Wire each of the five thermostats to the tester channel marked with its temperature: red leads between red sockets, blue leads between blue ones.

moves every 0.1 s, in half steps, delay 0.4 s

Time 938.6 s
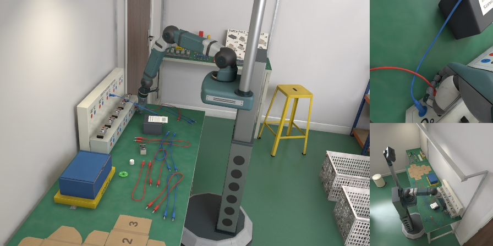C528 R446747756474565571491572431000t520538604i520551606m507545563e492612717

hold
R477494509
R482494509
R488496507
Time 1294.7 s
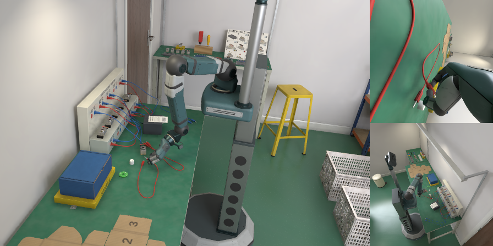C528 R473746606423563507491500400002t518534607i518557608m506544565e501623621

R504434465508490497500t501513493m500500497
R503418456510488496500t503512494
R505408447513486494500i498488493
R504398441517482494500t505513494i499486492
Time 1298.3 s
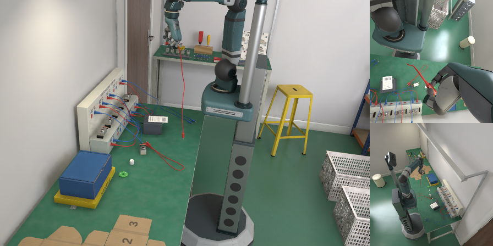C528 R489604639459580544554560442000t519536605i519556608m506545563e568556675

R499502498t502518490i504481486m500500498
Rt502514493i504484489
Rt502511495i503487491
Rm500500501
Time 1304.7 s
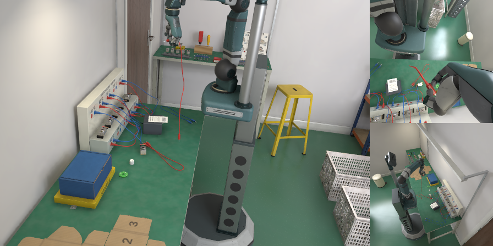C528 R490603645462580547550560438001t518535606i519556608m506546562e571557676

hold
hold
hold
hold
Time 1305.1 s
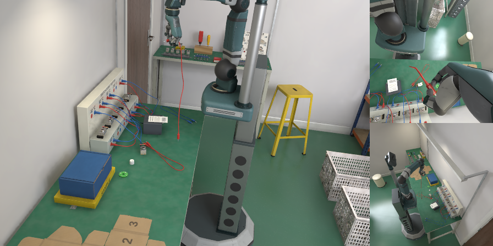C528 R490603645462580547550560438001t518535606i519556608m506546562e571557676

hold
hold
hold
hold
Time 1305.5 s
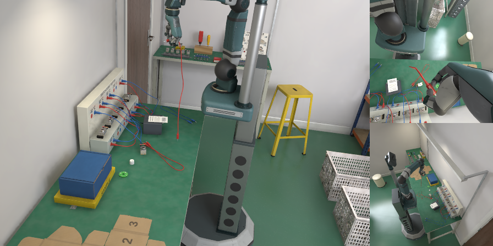C528 R490603645462580547550560438001t518535606i519556608m506546562e571557676

hold
hold
hold
hold
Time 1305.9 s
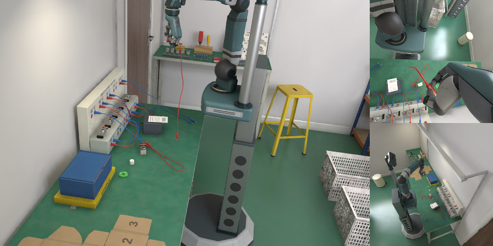C528 R490603645462580547550560438001t518535606i519556608m506546562e571557676

hold
hold
hold
hold
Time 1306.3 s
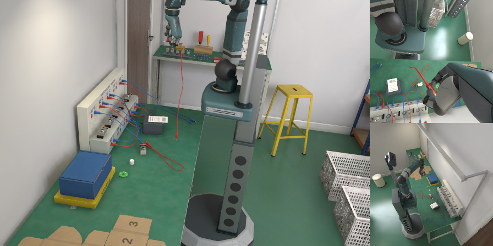C528 R490603645462580547550560438001t518535606i519556608m506546562e571557676

hold
hold
hold
hold
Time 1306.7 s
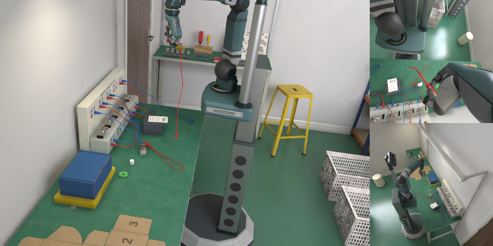C528 R490603645462580547550560438001t518535606i519556608m506546562e571557676

hold
hold
R500502500
R496518505500502500500
R492538510500504500500
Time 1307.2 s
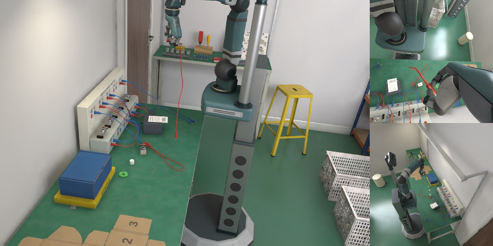C528 R490603645462580547550560438001t518535606i519556608m506546562e571557676

R488556515500506500500
R484570517498508501500
R482586516499510503500t501513494i504485489
R480598517498510504500t501516492i504483487
R477608516499510506500t502518490i505481485
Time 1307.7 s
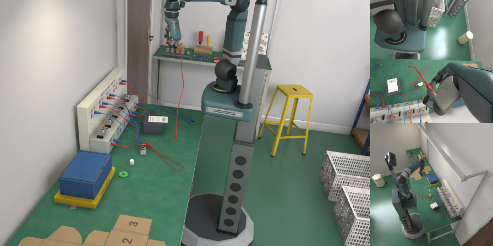C528 R489607646462580547550560438001t518535606i519556608m506546562e571557676

R476612515497508507500t502521488i505479483
R476612515497508507500t503523486i506477480
R476610515497510507500t503525484i506476478
R477610519499510506500
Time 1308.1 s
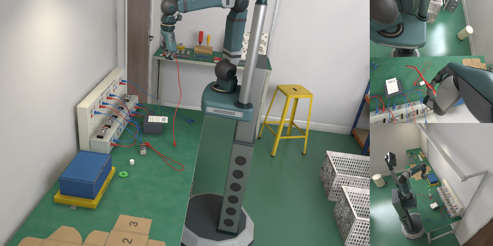C528 R485624650465580549545560434000t518535606i519556608m506546562e570556675

R474610523499512506500
R475610527497512507500
R475608532497514507500
R475606536499514506500
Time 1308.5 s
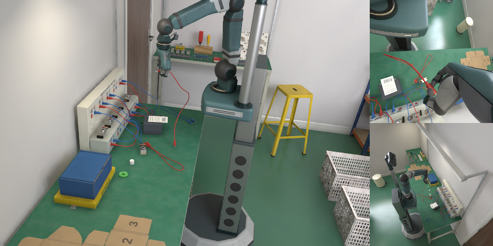C528 R480647653465579550538561430000t518536606i519555608m506546562e563556672

R473606540499516506500
R471604541499516506500
R473602540499514506500
R475592536500512504500
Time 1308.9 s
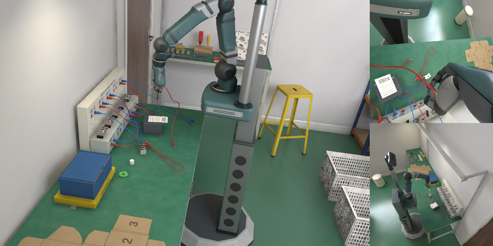C528 R475670659467578552529561426000t517536605i519556608m506546562e550558669

R480580532499510503500
R483564525499508503500
R487550520501506502500
R491528512500504500500
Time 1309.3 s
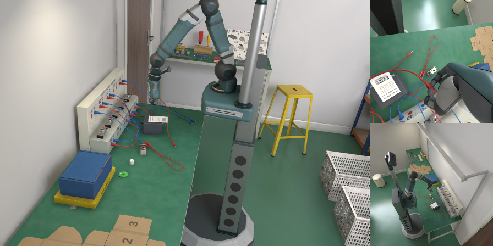C528 R470691667470578555519561423000t517536605i519556608m506546562e532564668

Rt505523486i506477479
R500500500t504519490i505479483m500500499
Rt504515493i504482486m500501498
Rt503511495i503485489
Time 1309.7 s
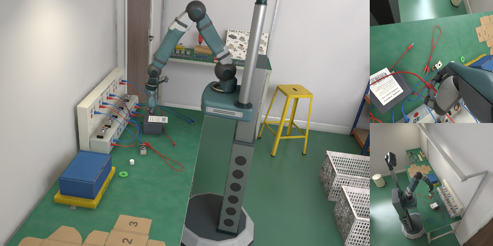C528 R467705673473578557513562422000t517536605i519556608m506546562e519571669

Rt503510496i503487490m501500500
Rm500499501
hold
hold
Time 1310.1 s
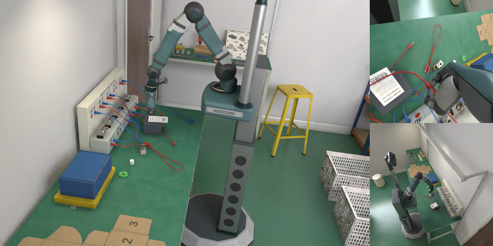C528 R466707673474578557513562422000t517536606i519556608m506546561e517571669

R526496508500502500500
R553494517501504497500
R572492521501504497500
R573492523500504496500
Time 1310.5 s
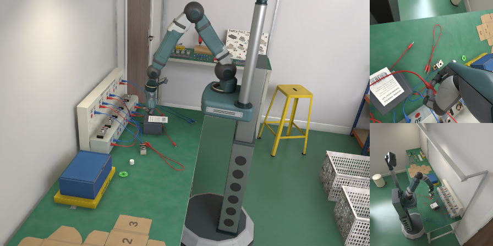C528 R466707673474578557513562422001t518534606i519555607m507545561e517571669

R573496523500506493500t502515493i504485489m500500501
R573500523502508487500t502518491i504483487
R572506521500508481500
R571512520500506477500t502515493i504485489
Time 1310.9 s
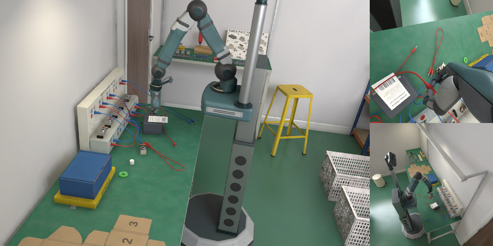C528 R475706676475578558512561422001t518534607i519555607m506545561e522568670

R570520518499506472500t501512495i503487491
R568524514500506469500
R558528502500502474500
R545532486499494479500
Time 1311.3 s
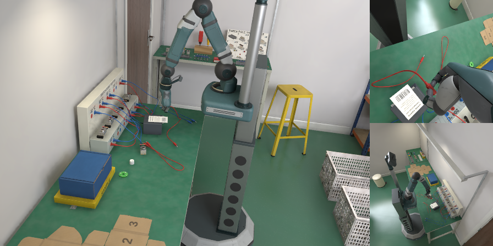C528 R490705680484579559513561422001t518535606i519555607m506545562e527566672

R533534473500488486500
R522532470500484493500
R509522480501490497500
R504508495
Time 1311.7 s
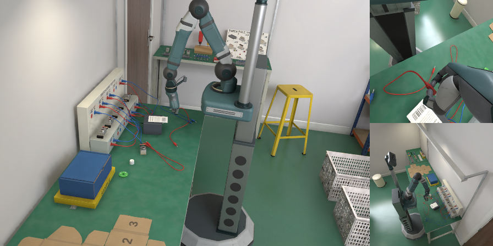C528 R504710683501581559522558421001t518534607i519555607m506545562e522568674

hold
hold
hold
hold
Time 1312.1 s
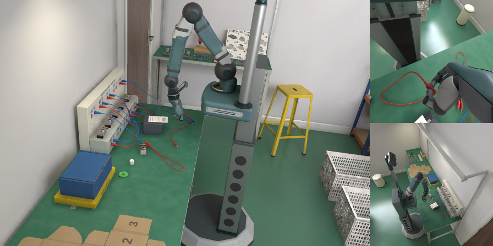C528 R509716677501580560532556424001t518534607i519555607m506545562e516573669

R501472483499490498500
R503444463500480496500
R507420446501472494500
R508412441501470494500t502516492i503485489
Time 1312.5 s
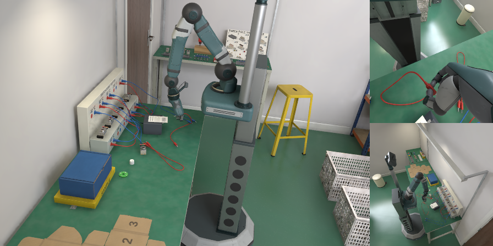C528 R510716678502580560532556424001t518534607i519555607m506545562e516573669

R506406442501470494500t502518490i504483487
R505406443501470494500t503521488i505481485
R499404444501474497500t503523486i505479483
R490402450499478503500t504525484i506477481
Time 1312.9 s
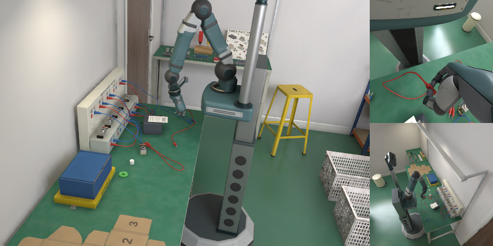C528 R510704669495580560545555430001t518534607i519555607m506545562e526567665

R477402460495486510500t504526483i506476479
R466400467491492515500
R457400472489496521500
R452402476488500522500
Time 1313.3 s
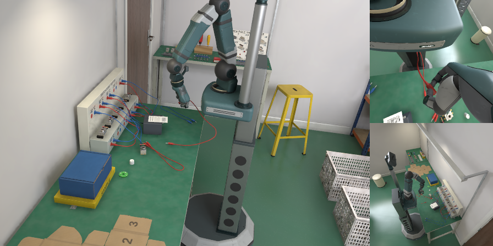C528 R510685657484580558559555440000t518535606i519555607m506545562e546559665

R446408477487504525500
R436418481487508525500
R419454491489518521500
R402494502492526517500
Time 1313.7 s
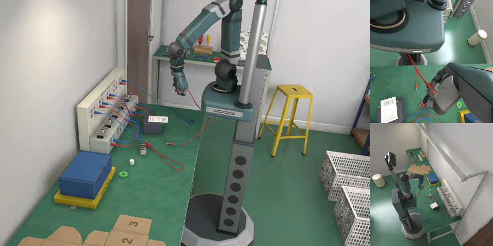C528 R503665650471581552555558440000t519536606i519555607m506545562e562556672

R394528511495530510500
R396546518495532508500
R399554523496532505500
R400556524497530507500
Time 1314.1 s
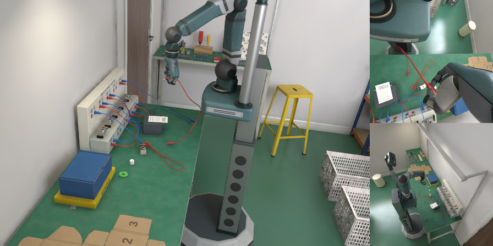C528 R488651647463579548540561431000t519536606i519556607m506545562e568556674

R399556523497528507500
R402556521497526507500
R405558514496524505500
R410560506496520505500
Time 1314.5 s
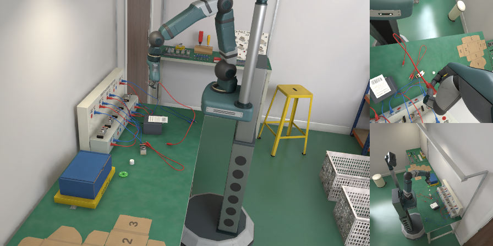C528 R468660650471579554521560423000t519536606i519556607m506545562e550558668

R421558495497516502500
R437554485498510501500
R449554478499508498500
R453554473499506498500
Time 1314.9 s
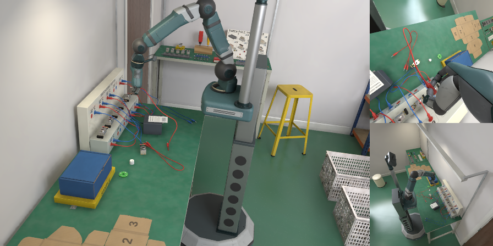C528 R448671654479580557504559419000t519536606i519556607m506545562e530565665

R452552468499506498500
R454552467499504498500
R456550466499504498500
R456550466501506497500
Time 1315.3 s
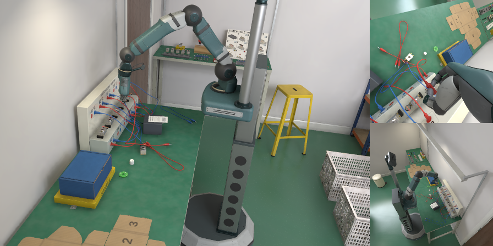C528 R436682651484580557498558418000t519536606i519556607m506545562e515574662

R454550467500506496500
R455550469501506497500
R457544480499506498500
R460534489
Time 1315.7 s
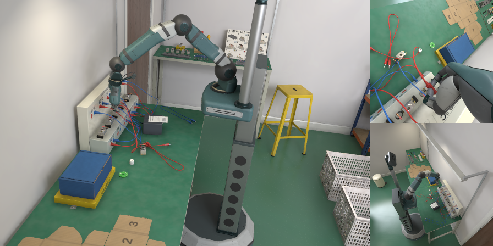C528 R426693644487581558497558418000t519536605i519556607m506545562e504585657

R462526500498502501500
R464522503498502501500t503523486i506477481
R465522505500502500500t502521488i505479483
R468520506500502500500t502517491i504482486m500500499
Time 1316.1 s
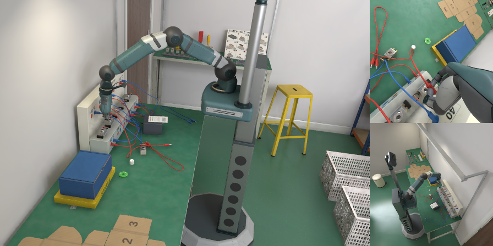C528 R417702639492581558494558419000t519536605i519556607m506545562e495599653

R480514505t501513494i503485489m500501498
Rt501511496i503487491m500500499
R500498500499500503500
Rm500499501
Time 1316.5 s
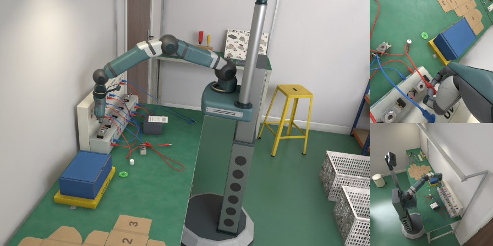C528 R410707639493581558493558419000t518536606i519556607m506545562e490609653

R500500500t502512494
R498500501
R491500501500502500500
R485500502500504500500
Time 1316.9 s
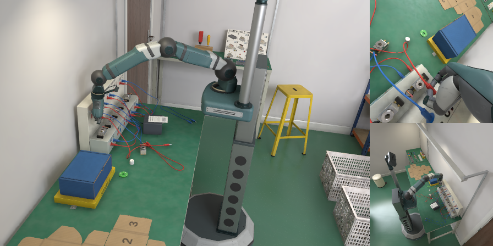C528 R408708640493581558492558419001t518535607i519555608m506545561e488612653

R480502503500504500500
R480502503
R480500503500502500500
R483500503
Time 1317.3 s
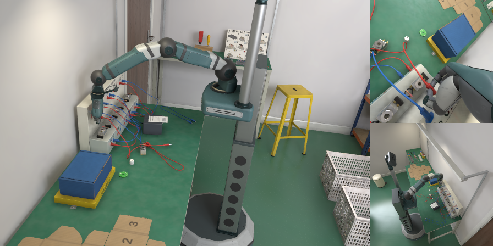C528 R407708640493581558491557419001t518535607i519555608m506545562e488613653

hold
hold
Rt501515492i503485490m500500501
Rt501518490i504483488
